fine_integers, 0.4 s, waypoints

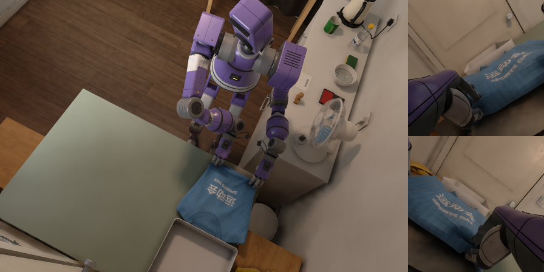R 425 63 866, 41 -6 -91, 90 -14 41, 1, tips 19 32 124, 22 50 125, 4 47 126, -13 47 122. L 458 256 865, 40 -7 -91, -90 14 -41, 0, tips 18 -44 122, 26 -59 126, 4 -60 127, -13 -52 122. Base. Camera 1031 -108 2426, -42 3 -91, -28 95 16
42549,6255,86636,21257,18171,3937,91,1903,3228,12397,2164,4954,12543,376,4684,12554,-1271,4719,12158,45787,25629,86528,-18369,21568,-4640,49,1760,-4378,12189,2639,-5893,12595,440,-5960,12666,-1302,-5171,12176,0,0,0

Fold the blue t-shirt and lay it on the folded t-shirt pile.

41115,6499,86015,21271,18206,3860,0,1939,6620,10860,1800,2713,11378,548,3580,11913,-1269,4709,12152,44294,25969,85888,-18385,21579,-4626,0,1976,-6975,10801,2016,-3873,11665,457,-4625,11993,-1282,-5071,12133,10,-13,-5
